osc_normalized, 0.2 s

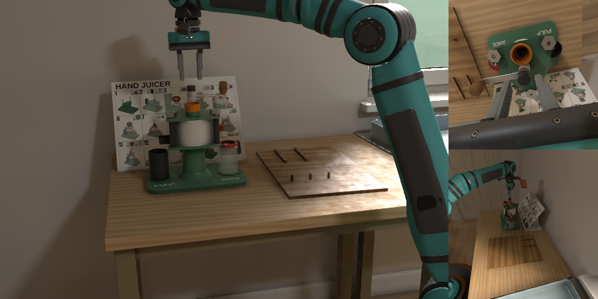R 672 436 314, -1 0 -100, 8 100 0, 38. Camera -672 712 505, 92 -25 -29, -27 -96 -3

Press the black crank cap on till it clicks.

[0.006, 0.000, -0.099, 0.000, 0.000, 0.000, 0.30]
